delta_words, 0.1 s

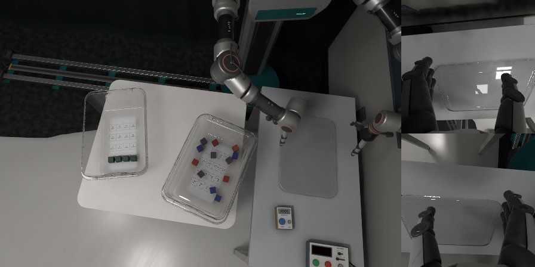R 385 1224 467, 0 100 1, -1 -1 100, 126, tips 0 -75 145, 23 74 147, 0 74 146, -23 74 146. L 743 1225 414, 0 100 1, -30 1 -95, 126, tips 0 76 145, 23 -74 147, 0 -74 147, -23 -74 147. Base. Camera 2010, 0 94 34, 100 0 0

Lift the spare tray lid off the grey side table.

R right 2 down 48 away 2 tipaway 0t500499500i500500500m500500500r500500500 L down 47 away 2 tipnear 1 tipright 1 B500500500
